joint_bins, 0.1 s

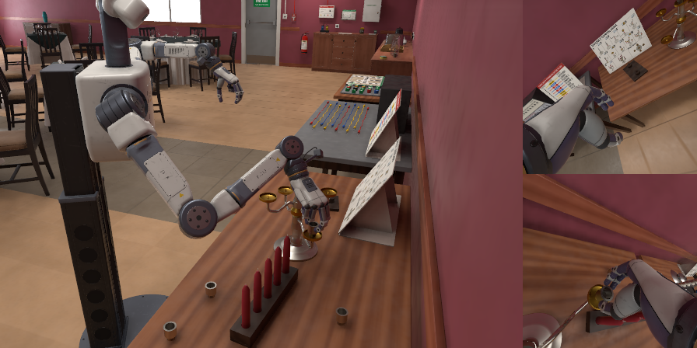R joints 32 29 -21 99 0 -112 73, 573 -359 186, 0 0 -100, 42 -91 0, 30, tips 16 23 125, 24 68 125, 6 68 125, -10 43 56, -22 42 51. L joints 39 104 -32 120 106 -54 -4, 429 400 373, 0 0 -100, -91 42 0, 55, tips 15 -12 125, 24 -82 125, 6 -82 126, -10 -40 66, -21 -39 59. Torso joints 720. Base. Camera 223 -1291 769, 19 90 -40, 98 -20 2

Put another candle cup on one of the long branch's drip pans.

128 128 128 128 128 128 128 97 127 128 128 128 128 128 128 128 128 128 127 129 129 128 131 128 128 128 128 128 128 128 147 128 128 128 128 128 128 128 128 128 128 128 128 128 128 128 128 128 128 128
